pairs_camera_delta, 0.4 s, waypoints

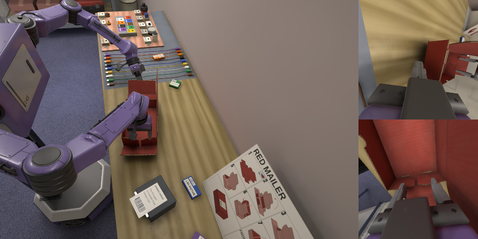R -168 73 876, -8 61 79, 99 0 11, 66. L -200 -177 1093, 31 92 24, 12 21 -97, 0. Base. Camera 832, 9 -61 -79

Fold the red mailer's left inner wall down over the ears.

R: position x=+0 y=+7 z=+7 rotation rx=+0.1 ry=+0.0 rz=+0.0 grip=+1 | L: position x=+4 y=+21 z=-22 rotation rx=-3.2 ry=+0.7 rz=-3.6 grip=+34
